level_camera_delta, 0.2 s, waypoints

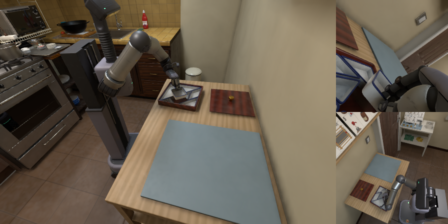R 29 492 782, 14 93 -33, 36 -36 -86, 0, tips 13 32 104, 19 45 105, 5 45 105, -9 35 47. Base. Camera 577, -3 66 75, 100 5 0

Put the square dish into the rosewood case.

R496514500494493497500t500511496i499494498m499494497r500501499 B500500500
